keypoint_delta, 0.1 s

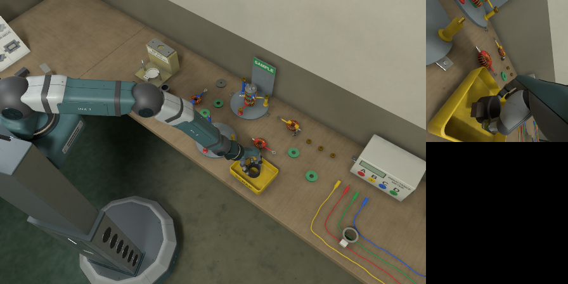R 110 1232 625, 22 92 -34, 83 0 55, 31, tips 16 15 124, 16 77 126, 6 45 63. Base. Camera 1279, -4 85 52, 100 5 0

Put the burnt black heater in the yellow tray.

R500509501513500508487500492t503534491i503467491m500500500 B500500500
